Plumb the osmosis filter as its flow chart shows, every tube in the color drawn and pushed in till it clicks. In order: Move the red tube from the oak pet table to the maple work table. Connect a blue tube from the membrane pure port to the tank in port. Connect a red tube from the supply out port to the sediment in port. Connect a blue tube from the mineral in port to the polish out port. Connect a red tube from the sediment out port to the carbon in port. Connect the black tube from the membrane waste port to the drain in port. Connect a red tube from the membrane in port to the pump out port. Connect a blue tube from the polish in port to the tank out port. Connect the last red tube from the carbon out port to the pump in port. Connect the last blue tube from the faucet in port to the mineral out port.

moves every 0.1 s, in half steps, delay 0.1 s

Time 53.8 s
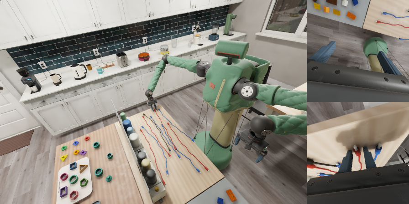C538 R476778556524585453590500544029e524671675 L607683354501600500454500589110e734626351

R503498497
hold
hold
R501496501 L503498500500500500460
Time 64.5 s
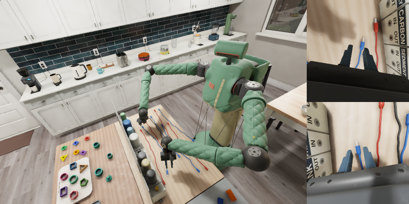C538 R442769496479594527578500562029e476666595 L502764377501594466400500496028e608671340

R500540500 L482554490500498500500
R501534501 L486552494
R503522500 L492540497
R503512500 L499528499
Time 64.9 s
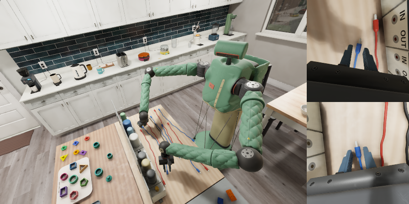C538 R442778496479594527578500562029e476670593 L498775375502594466400501495028e604677343

R503506500 L500518500
L503508500
L501502501
hold
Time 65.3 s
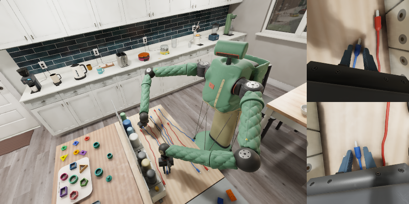C538 R442779496478594527578500562029e476670593 L498779375502594466400500495028e604678343

R503500500500502500472 L501498501500500500472
L503498500
R503500500500500500500
hold
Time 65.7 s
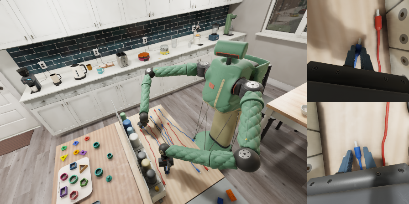C538 R442779496479594527579500562015e476670593 L498779375502594466400500495014e603678343

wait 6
L501498499
hold
hold
hold
R501490501497496500500 L503486500501504501500
R501478501496490499500 L503472500504510504500
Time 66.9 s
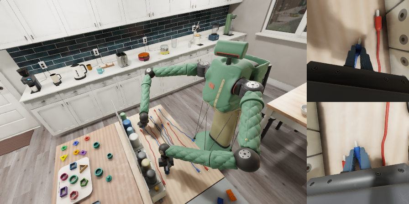C538 R442779496478594526578500563014e476670593 L498779375501594466400500496013e604678343

R503454500492482497500 L500450503508518506500
R503440497489474497500 L497434508511524506500
R500438494486468497500 L488426525514528506500
R502450487489466497500 L479434545515530505500
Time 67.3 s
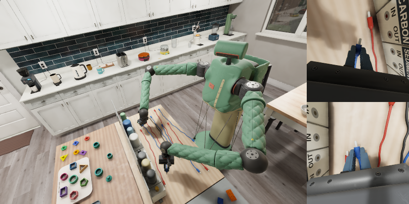C538 R442768495477596516566504575014e478665602 L497767377493596474401496512013e610673339

R499468476489464497500 L465444564513532504500
R496480470490464498500 L455458580513532504500
R495488469490464498500e497500489 L450474587508530506500e440502530
R498488466490464498500 L449486591504530507500e436506534
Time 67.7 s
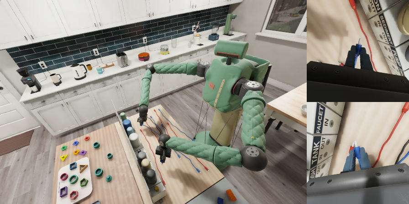C538 R441764489476597502544509589014e478663604 L488758392484598485406490534013e604670342

R501486466492464497500 L450496592501530507500e430510540
R502486468492466497500 L449500594501530507500
R501488469492464497500 L447504595501530510500
R498492472492464500500 L449504594501530510500
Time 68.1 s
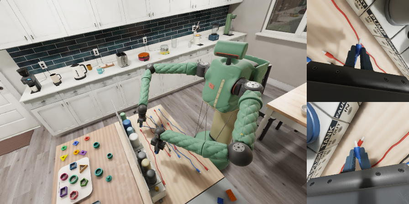C538 R441762482479597490520514597014e478663604 L476758412476597490417485554013e592672350

R498500474491464503500 L450506592501530510500
R498504480491464506500 L449504594503530509500
R496508484491466508500 L449504594503528509500
R495510489491466511500 L449504591503528509500
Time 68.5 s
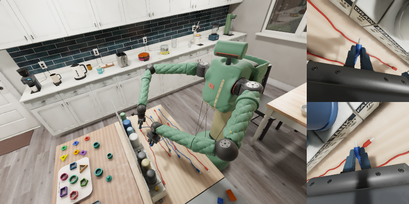C538 R439763478480596479494520598014e479665606 L465760432469595497431480570013e580675359

R496514490491466511500e499516496 L452510580503530509500e447522551
R496516490491466511500 L455518566503530511500
R495512489490468510500 L460526542501526513500
R496512490490472507500 L469532516501522513500
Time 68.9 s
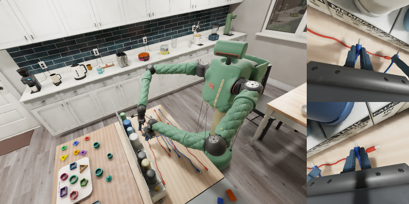C538 R438767476479592468469525592014e479668608 L455764446463593505448475582013e572679367

R496506493491478506500 L477526505500518511500
R499504496496486504500 L489516500500510508500
R503498497497492503500 L496504499
hold
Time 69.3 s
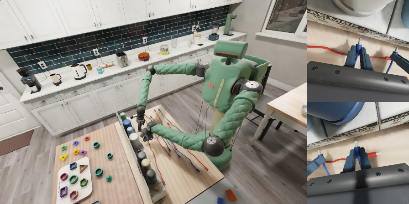C538 R437768475481590462457527586014e480670609 L451769447458590508457472586013e571682368

L504496499500500500500
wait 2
L503498500
R504498499
R506496497
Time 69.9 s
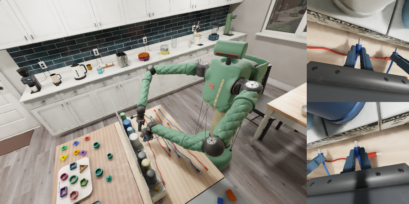C538 R437768475481590461457528586014e480670609 L451769447458590508457472586013e571683368

hold
hold
R503496497
hold
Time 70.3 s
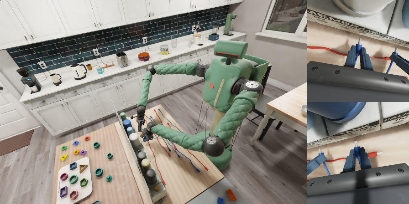C538 R437768475481590461457528586014e480670609 L451769447458590508457472586013e571683368

L501496499
R500496497 L497496497
R494494494 L492494497
R489494491501502499500 L486494494500502500500
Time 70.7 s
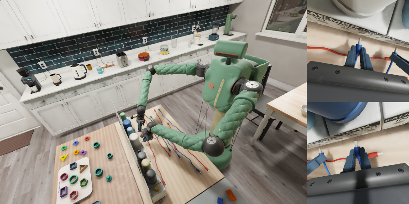C538 R437768474481590461457528586014e480670608 L450768446458590508457472586013e571682368

R485496490 L483496491
R482496490 L482496490
R482496490 L480496488
R480496488 L479496490
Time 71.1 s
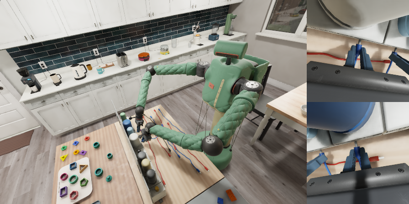C538 R433768472481591462458528586014e479670605 L447768445458590508458473586013e569683370

R480496488 L482496490
R482494490 L478496488
R478494488 L472496485
R472494485e493506470 L468496484
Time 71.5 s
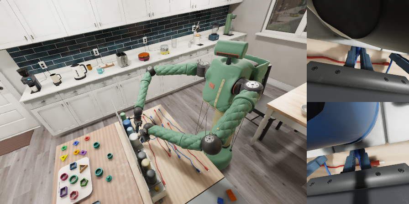C538 R431768471482591463458527587014e478671603 L445768444460591509458473587013e568683371

R471494484e493504473 L465496484
Re496504482
R472494485
hold
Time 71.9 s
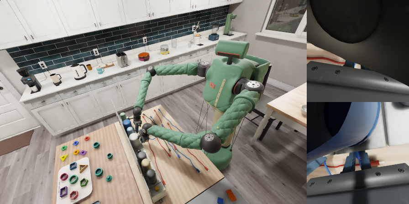C538 R430768471485592464458527586014e478671601 L444768443462592510458474587014e567684373

L473496487
R482494490 L479496490
R497494497 L494496497
R507494502 L506496503
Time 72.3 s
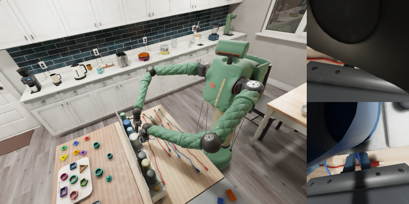C538 R430768471484592463458527586014e478671602 L444768443461592509458473587014e567684372

R506494503496502507500 L504496501
R503494500 L501496499
hold
hold
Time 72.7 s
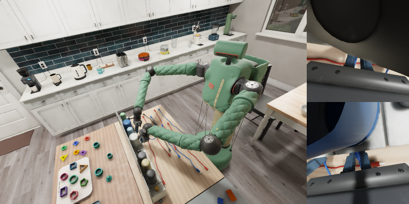C538 R430768471482591462458528586014e478670603 L444768443460591509458473586013e568683371

L501496499499498504500
hold
hold
R503494500
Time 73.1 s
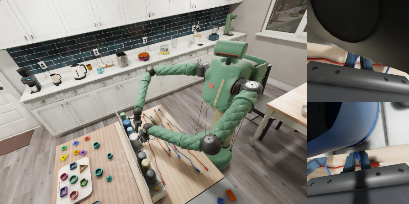C538 R430768471482591462458528586014e478670604 L444768443459591509458473586013e568683370

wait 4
R503494500500502503510 L503496500500498503510
L503496500500498503508
hold
R503496500499500501500
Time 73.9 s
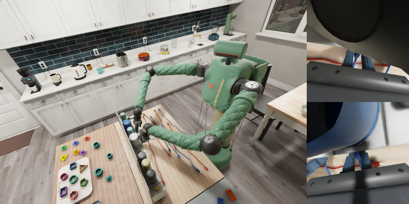C538 R430768471481591462458527586024e478670604 L444768443459591509458472586022e569683370

R503498500 L503498500
L507498502
L513498504
L521496507
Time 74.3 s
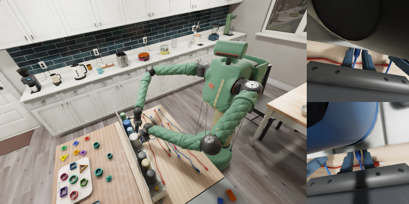C538 R430768471481590462458528586024e478670604 L445768444458590508457472586021e569683370

L527496510
L527496510
L524496510
L517496506
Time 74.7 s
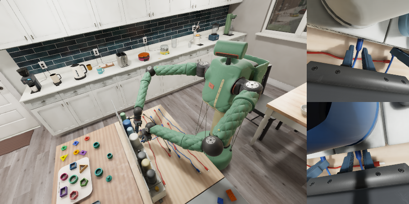C538 R430768471481590462458528586024e478670604 L449768446458590508457472586021e571683368

L510496504
hold
hold
L503496497500500500479
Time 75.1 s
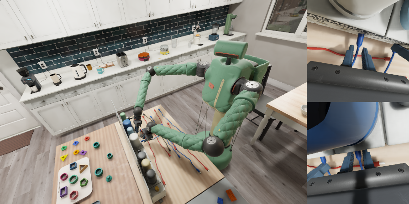C538 R430768471481590462458528586024e478670604 L451768447458590508457472586021e571683368

hold
hold
L503498500
hold
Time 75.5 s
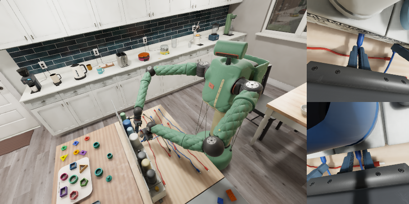C538 R430768471481590462458528586024e478670604 L451768447458591508457472586005e571683368

hold
L501498499
L497498497
L493498496
L486496491499500501500
L480496488
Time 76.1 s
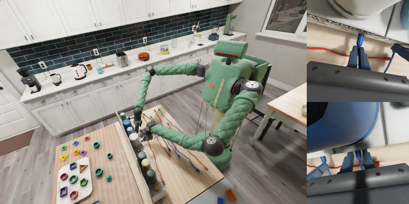C538 R430768471481590462458528586024e478670604 L451768447460591509458473586005e571683368

L475496485
L472498483
L469498480
L466498480
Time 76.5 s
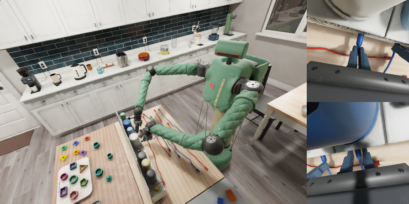C538 R431768471481590462458528586024e478671603 L451768447462592510458473587005e570683369

hold
hold
hold
hold
R499498499
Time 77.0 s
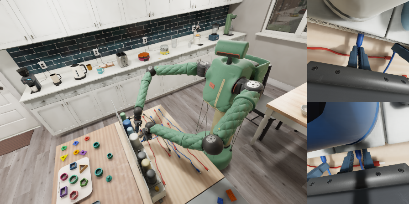C538 R430768471481590462458528586024e478671603 L451768447463592511458473587005e569683370

hold
R500500500
hold
R500498500
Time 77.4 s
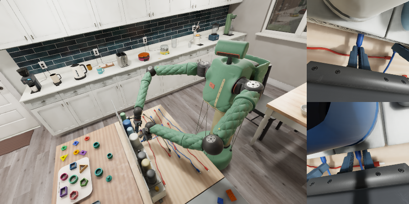C538 R430768471481590462458528586024e478671603 L451768447463592511458473587005e569683370

hold
L479496484
L500496494
L508498500e504502496
L504498501e497500503
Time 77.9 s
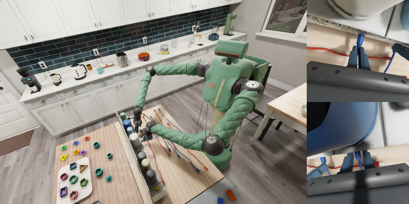C538 R430768471482591462457528586024e478671604 L451768447459591508458473586005e571683368

L503496500
hold
hold
L501498499500500500518
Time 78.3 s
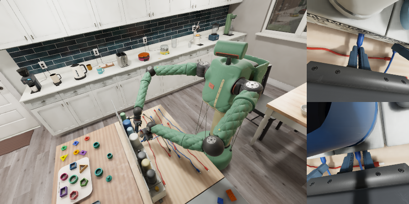C538 R430768471482590462457528586024e478671604 L451768447458590508458473586005e571682368

hold
hold
L503496500
L504494501500498500477
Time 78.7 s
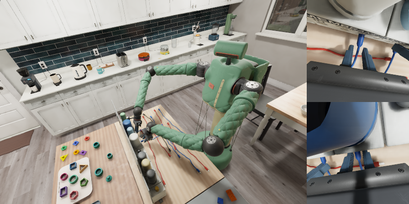C538 R430768471481590462458528586024e478670604 L451768447458591508458473586023e571682368

R503492500501506501500 L506490500500496500500
R503484503503512503500e496496484 L507484499501490499500
R504472507503520503500e496484487 L511472495503480497500
R505462511504528501505 L516464493504474496523
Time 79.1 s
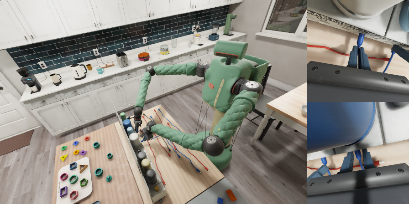C538 R430766472478591464464526590024e478668604 L451766446459591506451472583005e571681368

R508456511506534503500 L520454489506468494500
R513456507506538503500 L527446479506466494500
R520468495507536502500 L532468458506466494500
R526482481508536500500 L534488440506466494500
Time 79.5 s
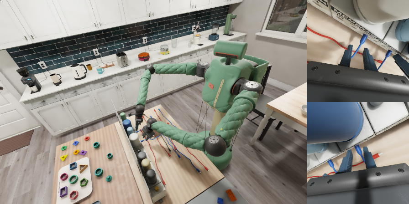C538 R433758472468592477491522597029e478663603 L457758440462593500429472565028e574678364

R532494467508536500500 L537500420507466496500
R538498458508536500500 L541506410507468496500
R540498458507536499500 L547506405507468496500
R543496458507538499500 L548500403509466497500
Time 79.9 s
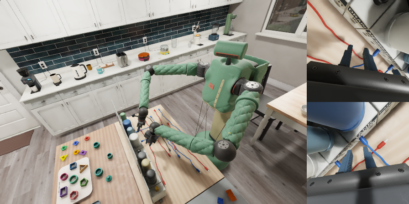C538 R440758464464593491518516597029e475663590 L465760421466594496415471545028e585679355

R542498460507538499500e492506414 L548498406507468499500e552502464
R543498458507536499500 L548500403507468499500e553502466
R540498458507536499500 L547498405507468499500
R542498457506536497500 L547500402509466497500
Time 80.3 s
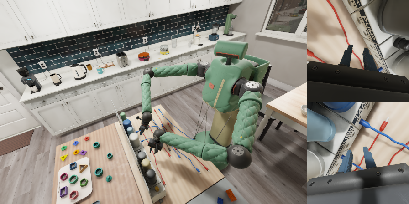C538 R447758457464593504540512591029e474663574 L474760403468594494408470525028e599678346

R540496455506536497500 L546498403509466497500
R540496458506536497500 L545500406508468500500
R542498460506536497500 L544502407507468502500
R542498460504536496500 L545510409507468502500
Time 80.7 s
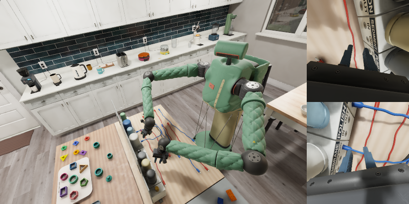C538 R455758447469594516563507578029e474665559 L483760383470595492405470500028e614679339

R540498458504538496500 L545520409507466502500e546514484
R539498460504538496500 L543530414507468502500
R537498464503534494500 L535528424507472502500
R535498467503530494500 L531524437504476501500
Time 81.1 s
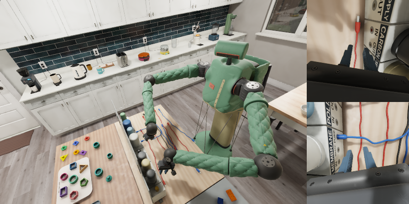C538 R464758438478594527581503558029e476669546 L492766364471595491408469477028e626681334

R524498476501524496500 L519512459501484501500
R519498485501516499500 L512506480501492501500
R507498496501508499500 L506500494
R503496500 L503496500500498500500
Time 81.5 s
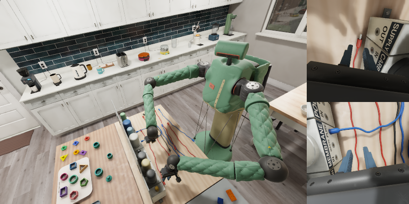C538 R468758434484594530588500547029e477671540 L494769358471595490410469469028e630683333

hold
L500496503
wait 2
R501496504 L500496503
R501496507 L499496504
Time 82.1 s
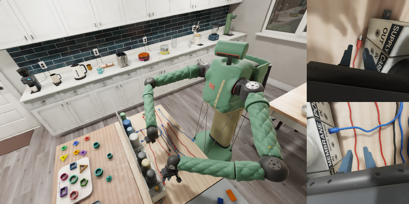C538 R468758434484594531588500547029e477671540 L494769358471595490410469468028e630683333

hold
hold
hold
L499504501500498500494
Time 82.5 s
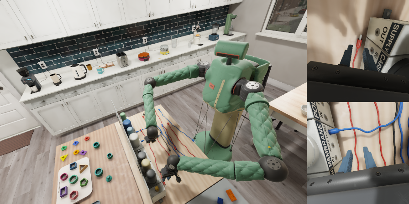C538 R468758435484594531588500547029e477670540 L494769358471595490410469469028e629683334

L493514498500496500500
L487526498499496501500
L487530498497496500500
L490530501
